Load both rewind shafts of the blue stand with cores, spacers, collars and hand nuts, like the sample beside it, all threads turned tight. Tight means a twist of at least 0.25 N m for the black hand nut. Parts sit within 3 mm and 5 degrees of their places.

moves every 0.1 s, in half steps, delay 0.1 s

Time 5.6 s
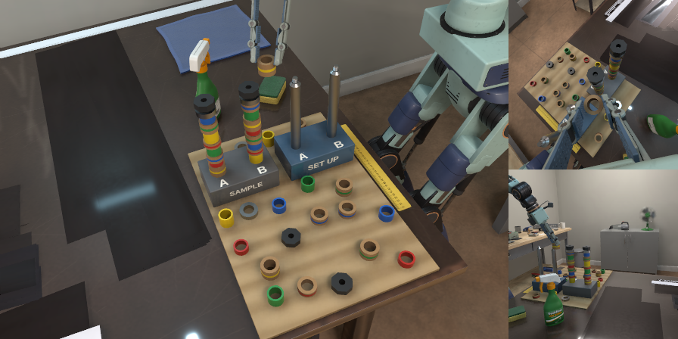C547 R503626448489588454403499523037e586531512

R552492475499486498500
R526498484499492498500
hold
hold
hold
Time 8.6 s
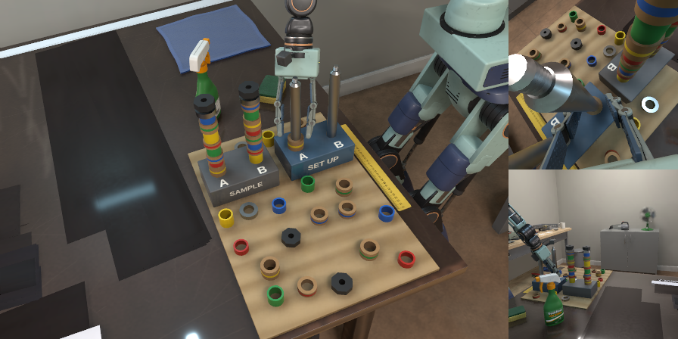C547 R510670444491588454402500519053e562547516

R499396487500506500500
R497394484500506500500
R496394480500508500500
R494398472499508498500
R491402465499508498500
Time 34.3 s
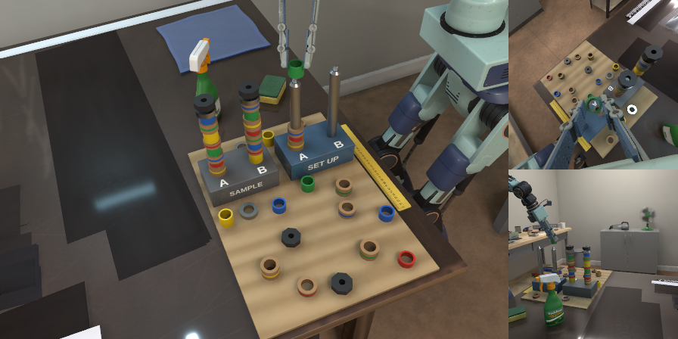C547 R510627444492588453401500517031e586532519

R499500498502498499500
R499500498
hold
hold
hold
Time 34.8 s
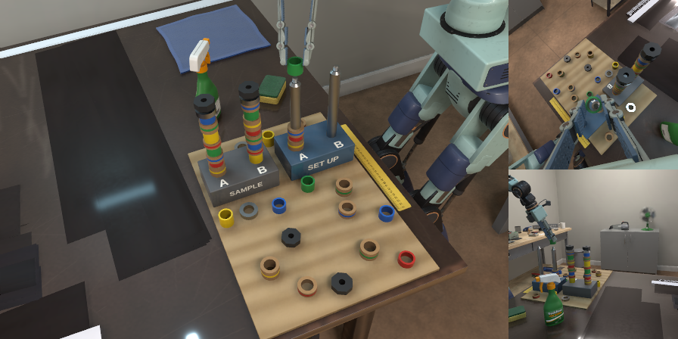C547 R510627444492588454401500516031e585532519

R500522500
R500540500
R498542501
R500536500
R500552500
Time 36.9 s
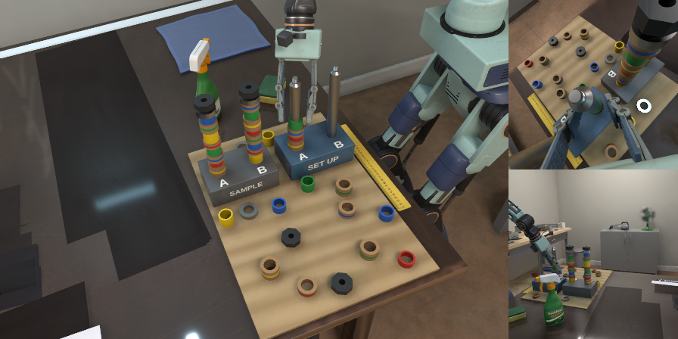C547 R510665444492588454401500516060e565546522

hold
R500510515506500499500
R503528542516500497500
R507542565526500495500
R508550577534500494500
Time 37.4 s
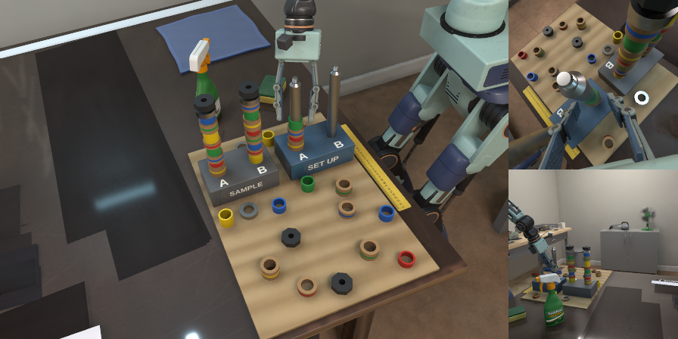C547 R511671453494593464401500516059e565545518

R509556586539500494500
R511560589541500493500
R511556580537500495500
R509548561531500495500
R507534541523500497500
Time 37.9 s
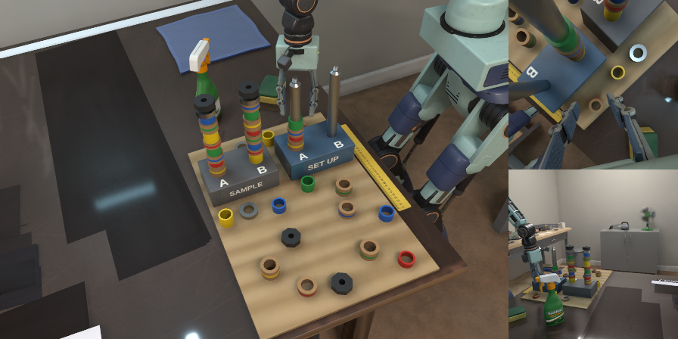C547 R514686475500600497401500516059e561546505

R504514518
hold
hold
hold
R502528499
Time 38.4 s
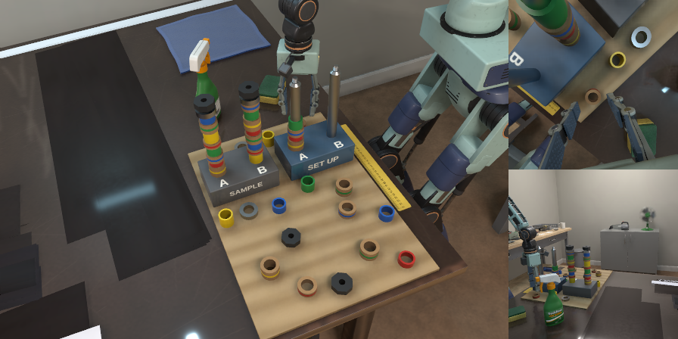C547 R514687476500600500401500516059e560547502

R503552501
R500552500
R500536500
R500518500
hold
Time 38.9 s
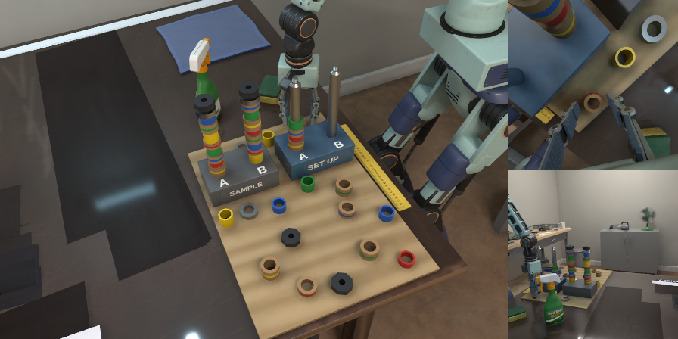C547 R514698476500600500401500516059e554553500

hold
R500500500500500500475
R500500500
hold
hold
hold
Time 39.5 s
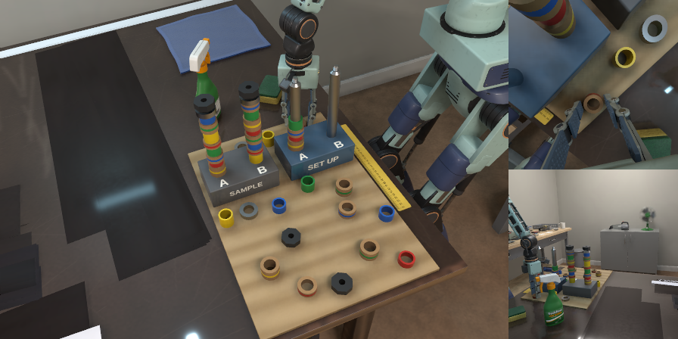C547 R514698476500600500401500516037e554553500

hold
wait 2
R498468496
R497434493
R493410488
R490402482
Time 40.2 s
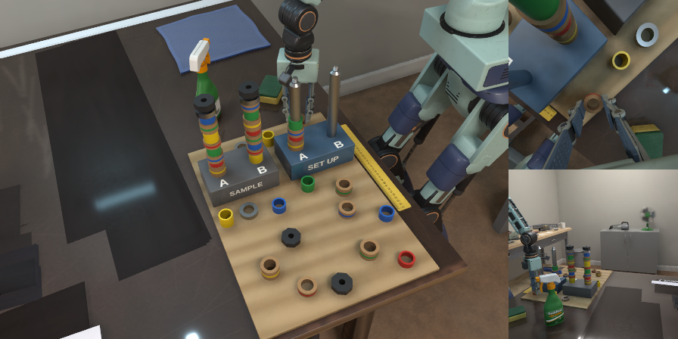C547 R514688475500600500401500516037e561546502

R488398477
R487396475
R488400473
R487400471
R489400465
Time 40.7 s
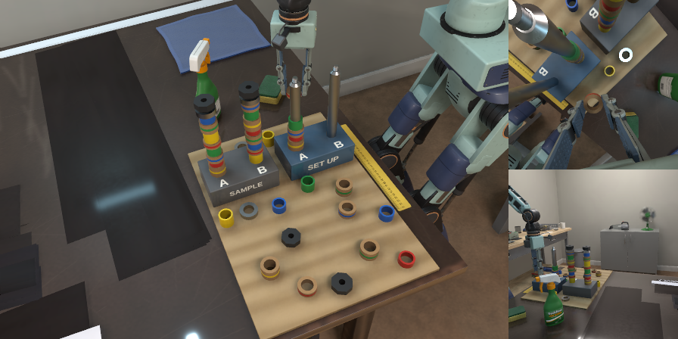C547 R510660469500600500401500516037e574536502

R490402463
R490406458
R492408451
R499422437
R505436426
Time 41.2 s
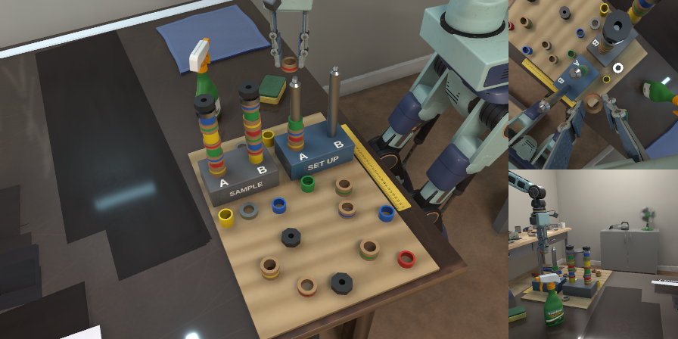C547 R508631455500600500401500516037e580533498

R511460430
R511482445
R506494469
hold
hold
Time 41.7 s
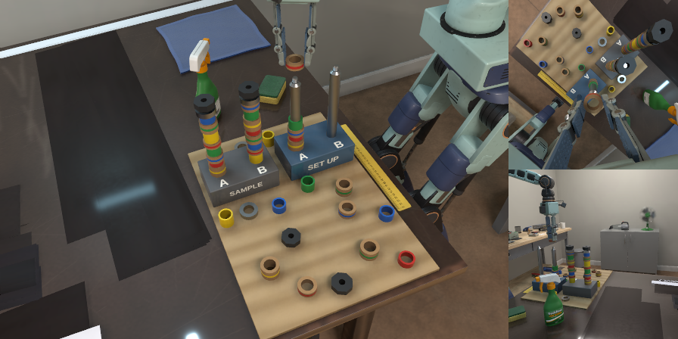C547 R510626443500600500401500516037e579534493

R500500500
R500506500
R500534500
R498560501
R497556499
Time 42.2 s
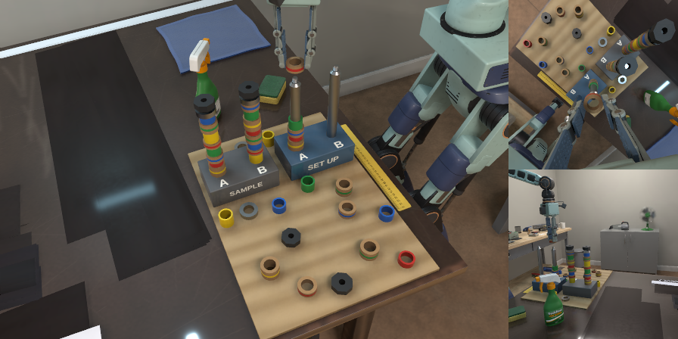C547 R510631443500600500401500516037e577535493

R500542500
R500556500
R500580500
R499594498
R500588500
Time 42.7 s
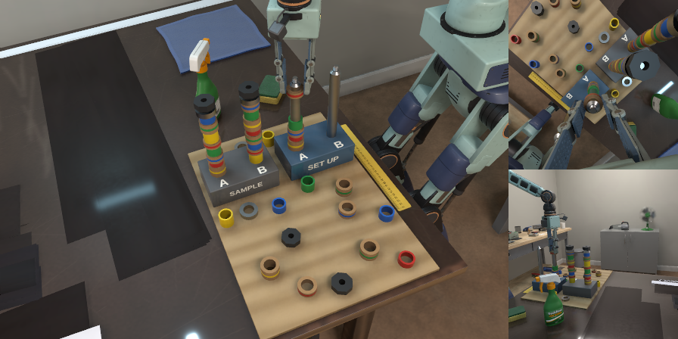C547 R510649443500600500401500516037e570540491

R502564499
R502538499
R500514500
hold
hold
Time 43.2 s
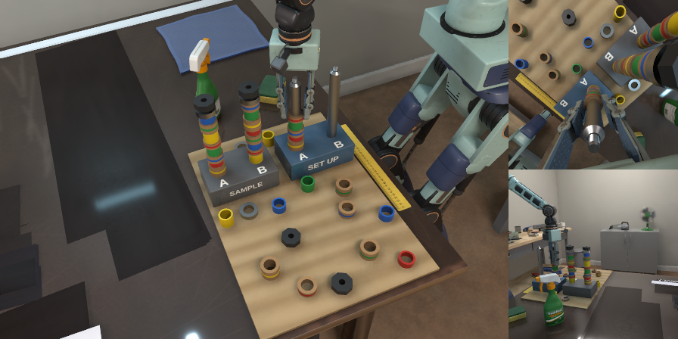C547 R510661443500600500401500516037e567543490

hold
hold
R500500500500500500516
hold
hold
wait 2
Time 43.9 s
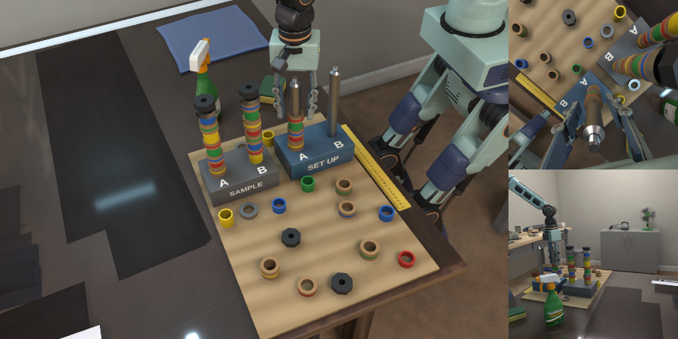C547 R510661443500600500401500516053e567543490

hold
R496504517500496500500
R493514544500492500500e493502529
R479526566500486500500
R457538571500478500500
R442556562500472500500
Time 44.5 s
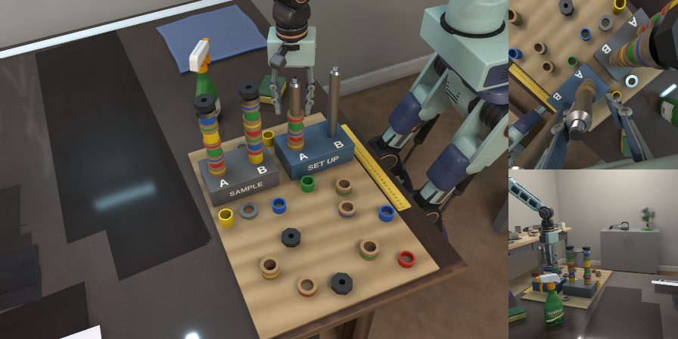C547 R507665453500600500400500508053e563545497

R441574544500470500500
R450576526500472500500
R464568513501476502500
R479544503501484502500
R493518499
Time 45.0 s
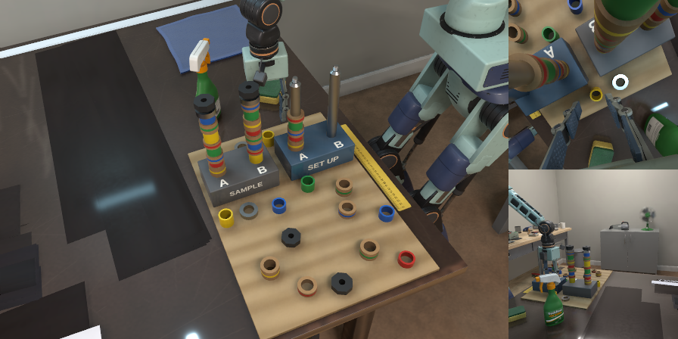C547 R493684462501600500402501482053e550559500

hold
R500498500
hold
R500514500
R500540500
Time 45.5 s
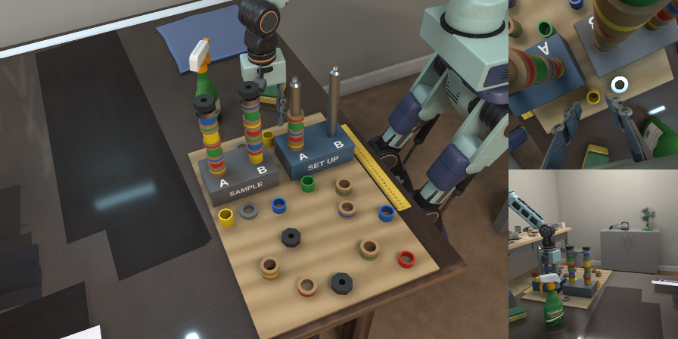C547 R493684462500600500402500481053e549559500

R500552500
R500544500
R500524500
R500510500
hold
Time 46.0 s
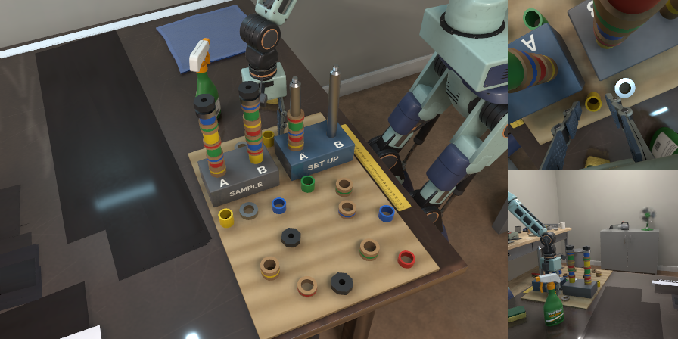C547 R493694462500600500402500481053e546565499

hold
R500500500500500500476
hold
hold
hold
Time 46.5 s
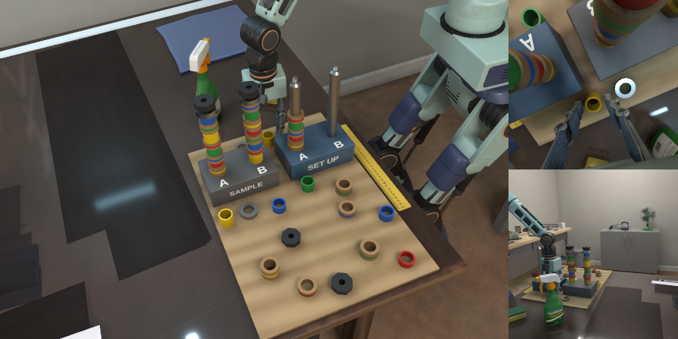C547 R493694462500600500402500481034e546565499

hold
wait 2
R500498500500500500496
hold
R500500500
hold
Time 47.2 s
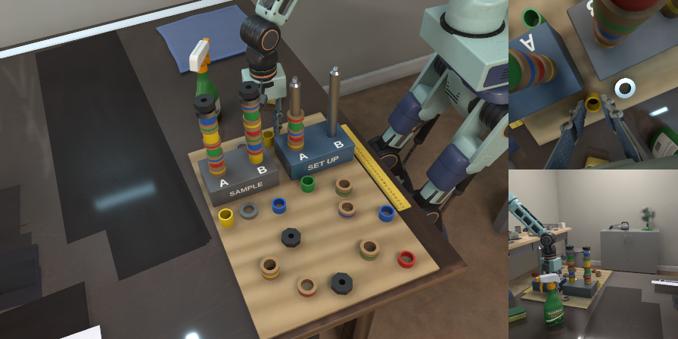C547 R493694462500600500402500481031e546564499

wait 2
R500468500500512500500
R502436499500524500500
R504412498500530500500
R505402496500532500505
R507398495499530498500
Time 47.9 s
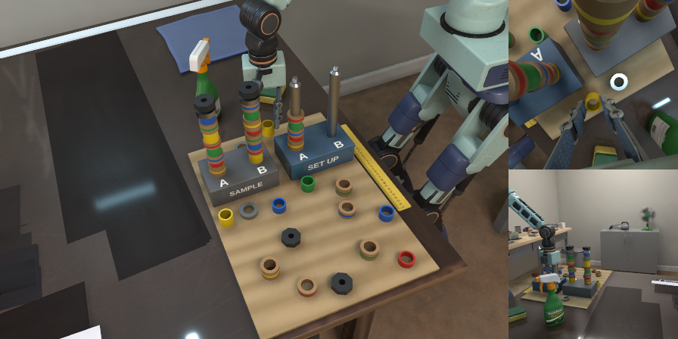C547 R493680462499600500400499499032e554554499

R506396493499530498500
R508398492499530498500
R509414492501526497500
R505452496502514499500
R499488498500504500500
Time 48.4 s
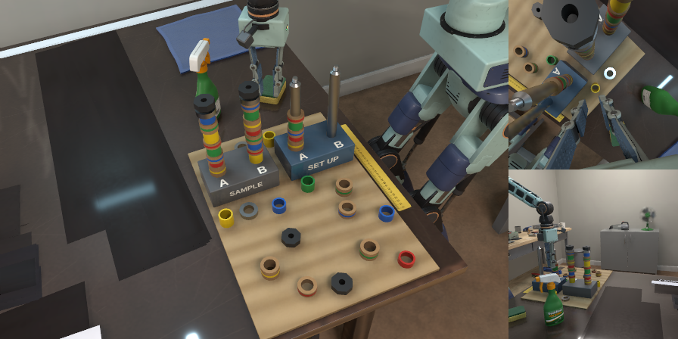C547 R495653460499600500403499526027e564544498

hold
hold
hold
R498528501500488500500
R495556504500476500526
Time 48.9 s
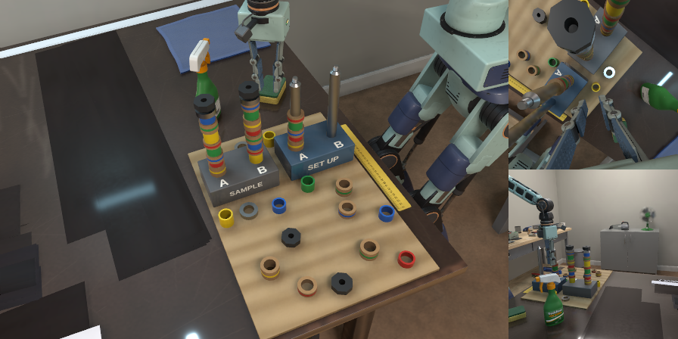C547 R495654460500600500403500525027e563545498

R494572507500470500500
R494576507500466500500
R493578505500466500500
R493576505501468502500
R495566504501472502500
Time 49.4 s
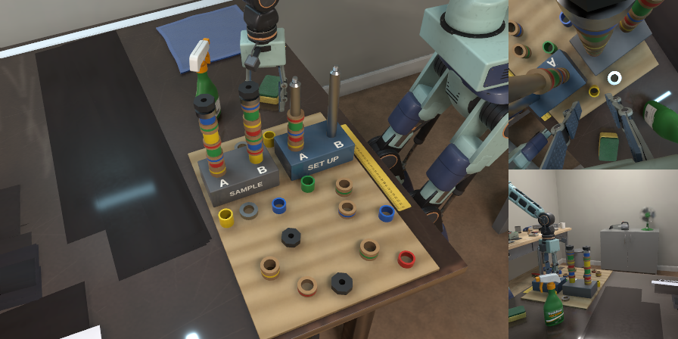C547 R493676461500600500400500492053e553554499

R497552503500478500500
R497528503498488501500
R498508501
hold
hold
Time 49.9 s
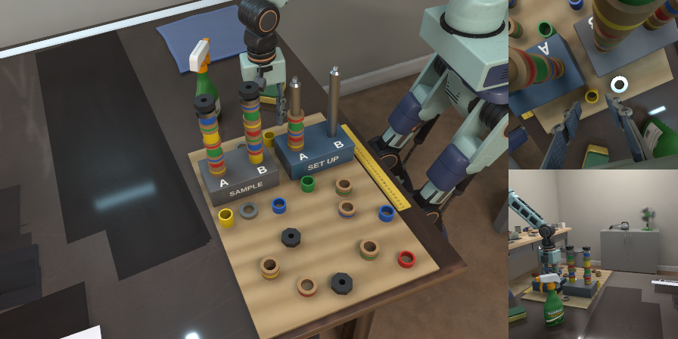C547 R493684462500600499402500481053e550558500

R504528498
R505552498
R504554498502500499500
R502534499
R502516499
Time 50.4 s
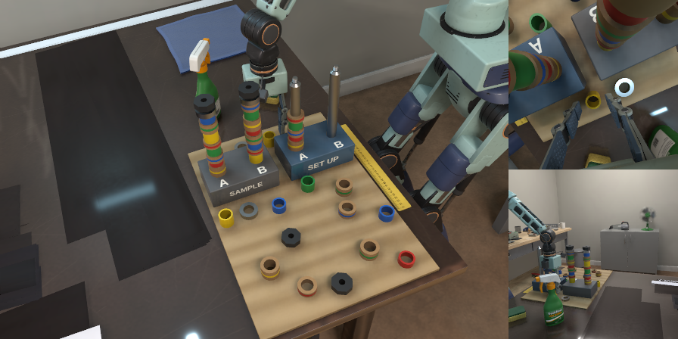C547 R494693461501600500402501481053e547563498

hold
hold
R500500500501500502475
hold
hold
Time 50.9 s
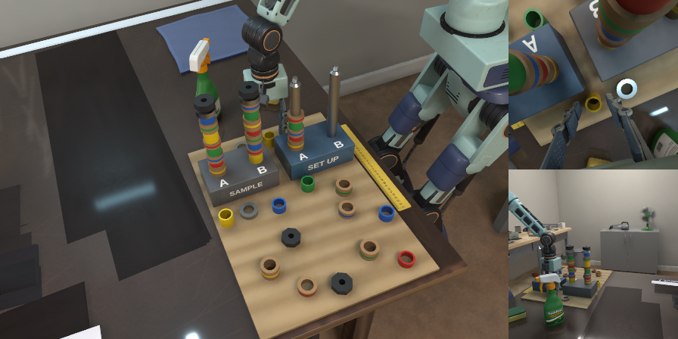C547 R494694461500600501402500482047e546564497

hold
hold
hold
hold
R500500500500500500495
hold
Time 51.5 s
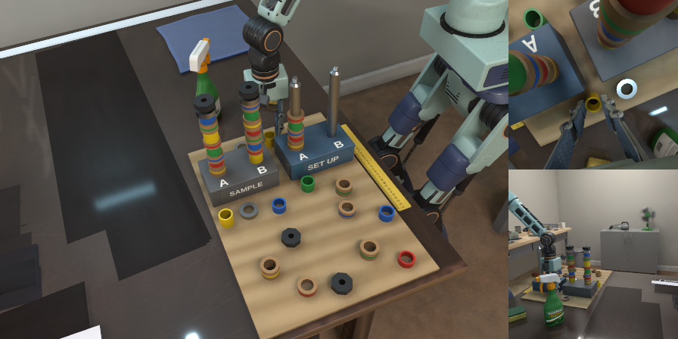C547 R494694461500600501402500481032e547564497

hold
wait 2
R500468500500510500500
R502436499500520500500
R504412498499524498500
R506402499499528498500
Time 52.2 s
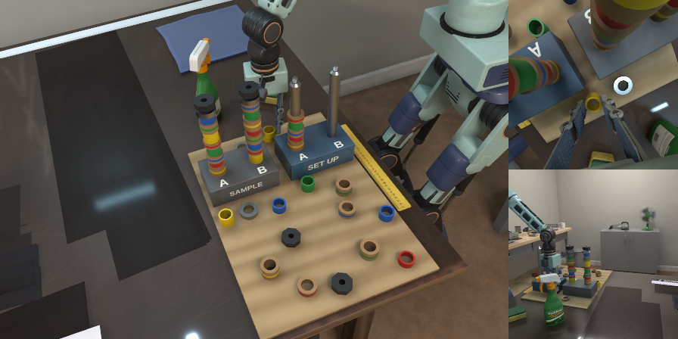C547 R494683461500600500400500493032e552556498

R507396497499530498500
R511396495500530500500
R510398493500530500500
R511400491501528497500
R512398488501530497500
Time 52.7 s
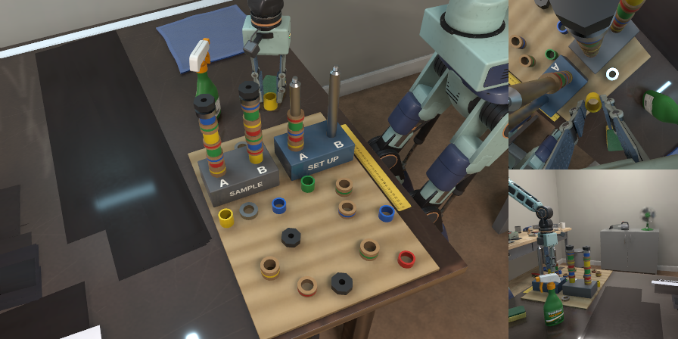C547 R497654460499600500403499522032e565543497

R516402486499532498500
R522402480500534500500
R527408471500532500500
R533422455502534499500
R540444443501532497500
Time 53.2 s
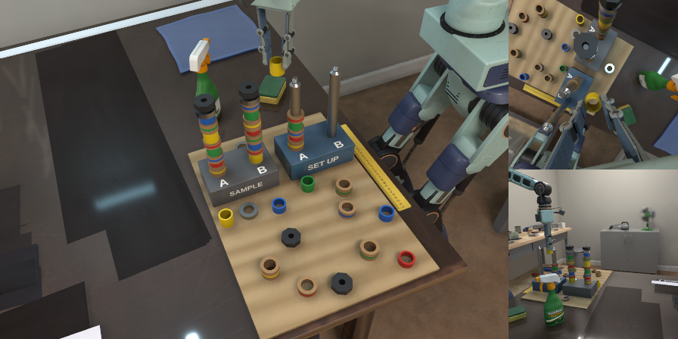C547 R502630454499600500413499549032e578535494

R538468442499526498500
R531488451499518498500
R517500473
hold
hold
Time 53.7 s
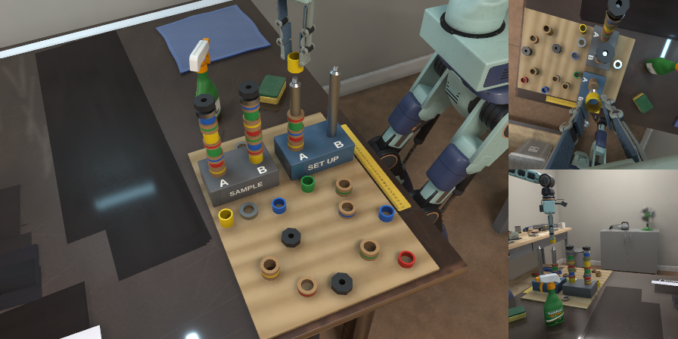C547 R510624443500600501423500563032e581533490

hold
R497526499501500502500
R497548499
R498550501
R499538503
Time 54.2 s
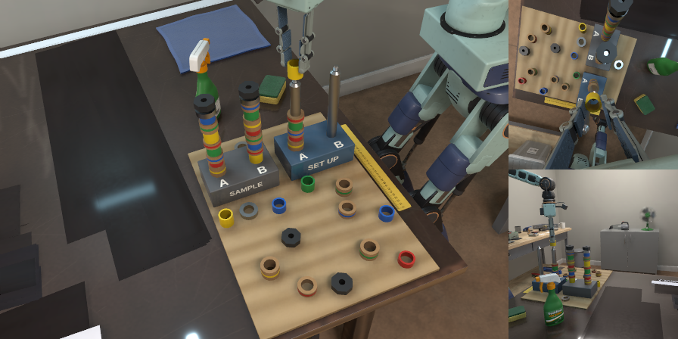C547 R510632443500600501423499563032e579535490

R500548500
R500566500
R500576500
R499572498e471518499
R499554498
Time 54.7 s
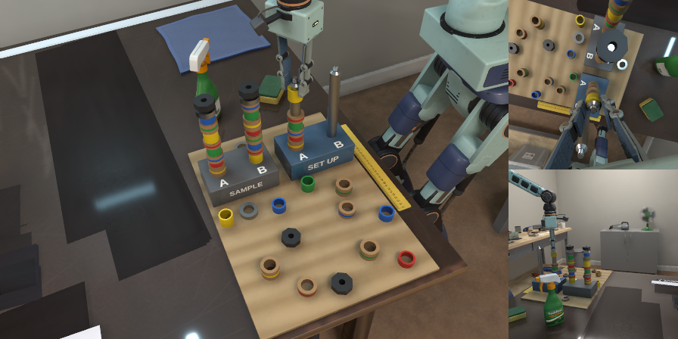C547 R510647443500600501423499563032e572538489

R500534500
R500514500
R500504500
hold
hold
R500500500500500500527
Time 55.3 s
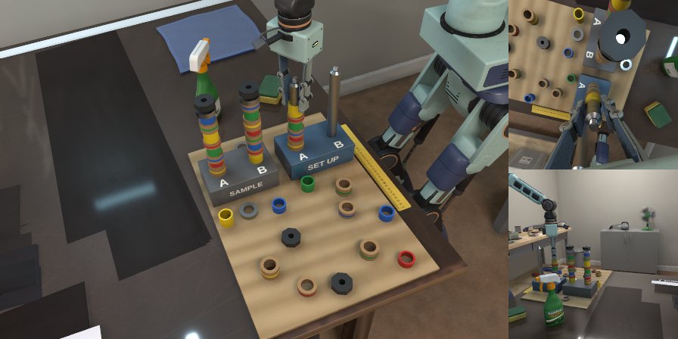C547 R510654443500600501423499563032e571540488

hold
hold
hold
hold
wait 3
R492502486
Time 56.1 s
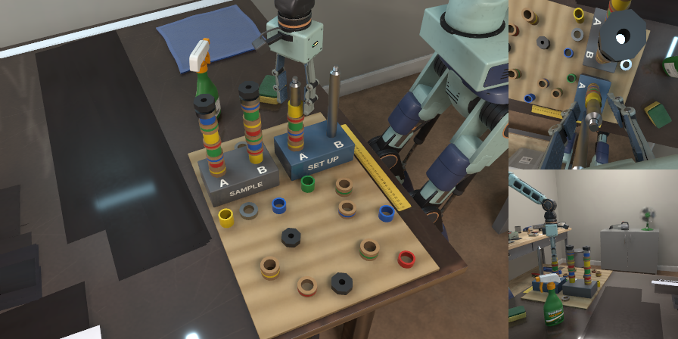C547 R510654443500600501423499563059e571540488

R479510463
R489516439
R520516421
R552520420
R574532439
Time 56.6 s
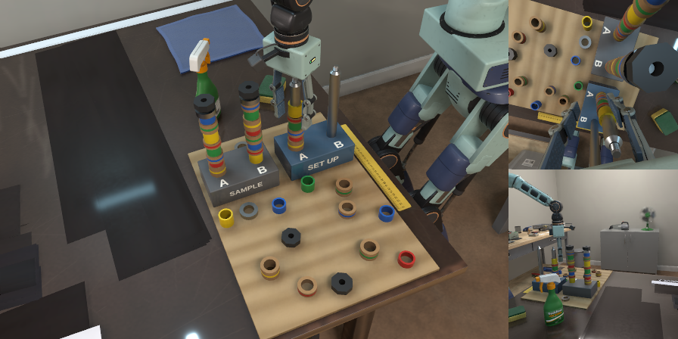C547 R511657428500600501422499563059e567544479

R581548456
R579560470
R569574478
R557584486
R544582491
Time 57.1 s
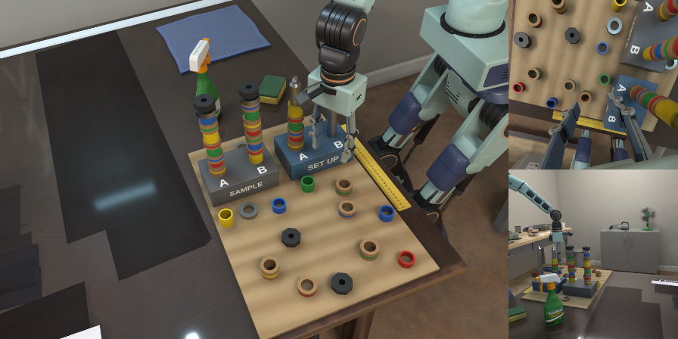C547 R531673419499600501423499563059e570546471

R529564496
R516538497
R506516499
hold
hold
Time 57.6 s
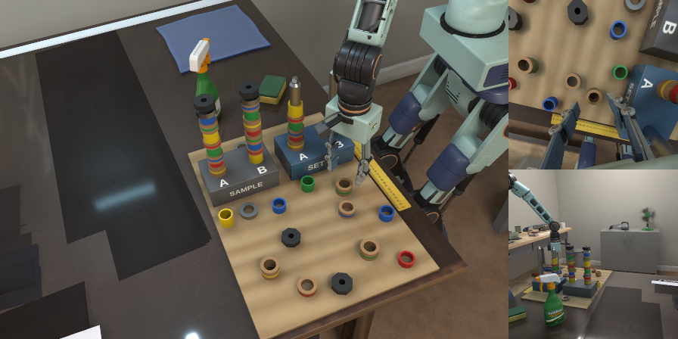C547 R537685418499600501422499563059e568549467

hold
R498526501
R496550502
R498552501499500498500
R500534500
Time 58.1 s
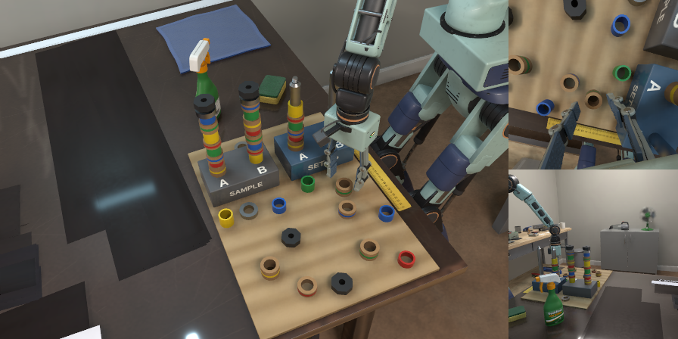C547 R536694418500600500422500563059e565554464

R499516503
hold
R500500500
R500500500500500500476
hold
hold
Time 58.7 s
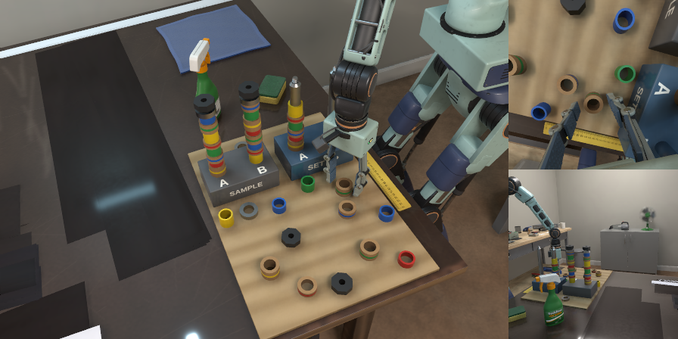C547 R536695418500600500422500563055e564555464

hold
hold
hold
R500500500500500500496
hold
hold
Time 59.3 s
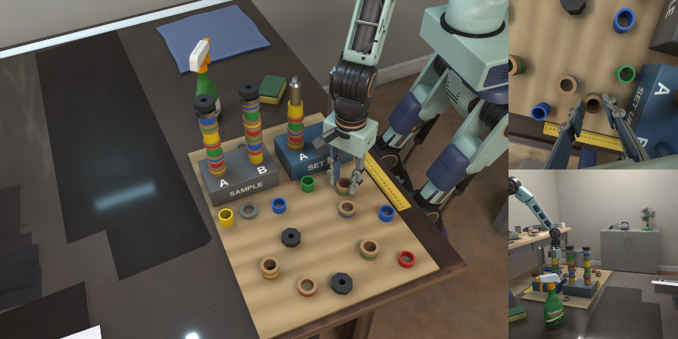C547 R536695418500600500422500563038e564555464

hold
hold
R497468503
R492432508
R486410513
R479402516500500500500
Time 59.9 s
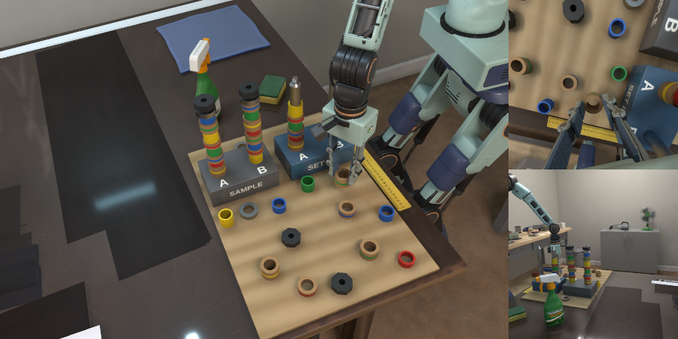C547 R535683420500600500423500563037e568548469

R476400519
R474396520
R474398520
R472398521
R472398521
